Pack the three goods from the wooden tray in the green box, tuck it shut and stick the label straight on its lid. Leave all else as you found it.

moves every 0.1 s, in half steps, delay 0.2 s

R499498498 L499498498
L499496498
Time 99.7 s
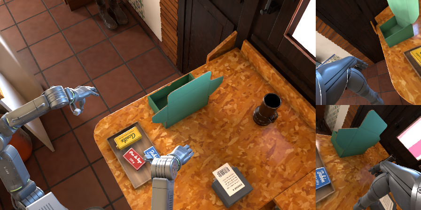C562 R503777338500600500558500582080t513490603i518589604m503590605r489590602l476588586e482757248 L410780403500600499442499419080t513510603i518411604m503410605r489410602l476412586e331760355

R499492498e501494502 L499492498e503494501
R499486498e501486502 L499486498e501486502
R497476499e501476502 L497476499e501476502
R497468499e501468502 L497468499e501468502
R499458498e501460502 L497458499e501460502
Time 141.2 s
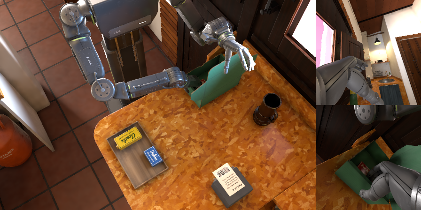C562 R523807433506599491583500555028t513519604i517559605m504560605r490558603l477561592e430758406 L557726404500545411443573537080t513510603i518411604m503410605r489410602l476412586e538783497

Rt500504500i500496500r500494500l500495500
Rt500504500i500496500m500495500r500494500l500495500
Rt500504500i500496500m500495500r500494500l500495500
Rt500504500i500496500r500494499l500495500
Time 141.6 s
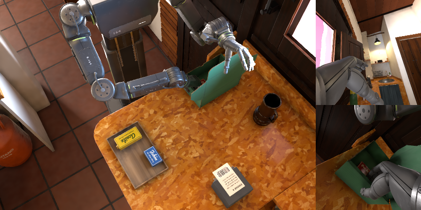C562 R523807433506599491583500555018t513523604i517554605m504554605r490551603l477555592e430758406 L557726404500545411443573537080t513510603i518411604m503410605r489410602l476412586e538783497

Rt500504500i500496500m499495500r500499499l500495500
Rt499500500i500496500m499495500l500495500
Ri500496500m500495500l500495500
Rt500499500i500495500m501500500
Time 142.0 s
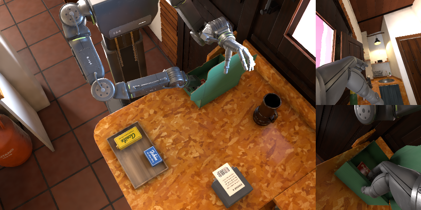C562 R523807433506599491583500555010t513526605i517550605m504549605r489546603l477549592e430758406 L557726404500545411443573537080t513510603i518411604m503410605r489410602l476412586e538783497

Ri500495500
Rt500504499i500498500m500499499
Rt501509498i500499499m500497499
Rt501513497i500497498m500496499r500499500
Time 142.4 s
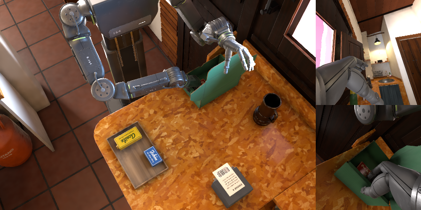C562 R523807433506599491583500555008t512525605i517545606m504547606r489547602l476544592e430758406 L557726404500545411443573537080t513510603i518411604m503410605r489410602l476412586e538783497

Rt501511497l501499500
Rt501511497i500496498m500496499
Rl501498499
Rr500499500
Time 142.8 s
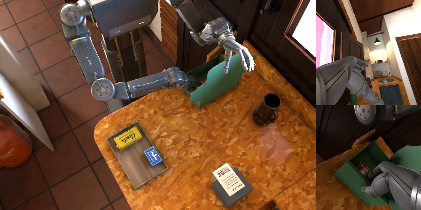C562 R523807433506599491583500556006t513527605i518546605m504545605r489546602l476544592e430758406 L557726404500545411443573537080t513510603i518411604m503410605r489410602l476412586e538783497

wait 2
R493498498
R488498496
R479498488
R471498482
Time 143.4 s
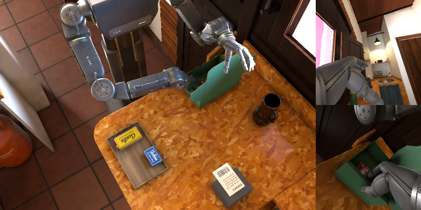C562 R523807433506599491583500556005t513527605i518545605m504545606r489546602l476544592e430758406 L557726404500545411443573537080t513510603i518411604m503410605r489410602l476412586e538783497

R458498474
R447498467
R437498462
R429498458500502500500
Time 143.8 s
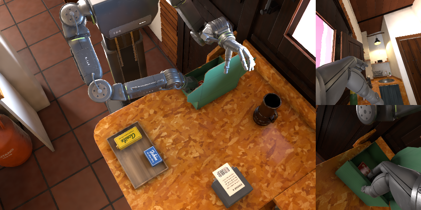C562 R519807431506599491583500556005t513527605i518546605m504545606r489546602l477544592e426758404 L557726404500545411443573537080t513510603i518411604m503410605r489410602l476412586e538783497

R426498455
R423498454t499509497m500496497r500499500
R423498454500502500500
R423498454
